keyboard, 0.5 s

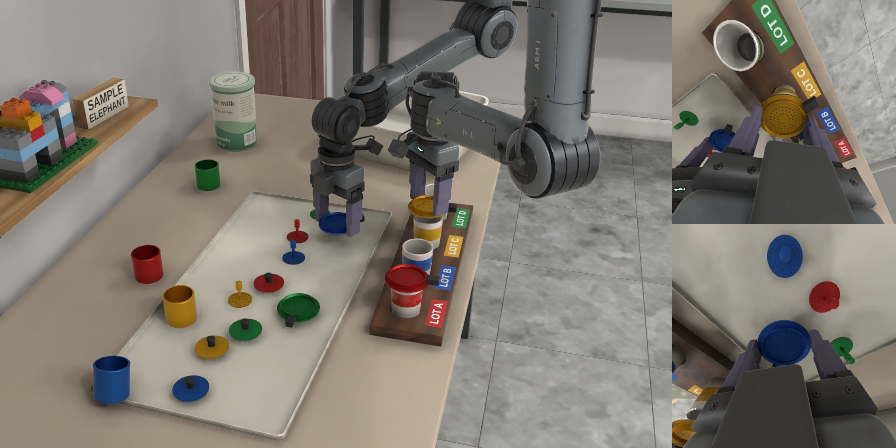R -2 780 1286, 0 100 0, -73 0 68, 71. L 165 715 1252, 0 100 0, 51 0 -86, 60. Base. Camera 830, 0 52 85, 100 1 0

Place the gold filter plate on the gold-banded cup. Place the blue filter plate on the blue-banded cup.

R> x6 L> d2 f16 e1 x6
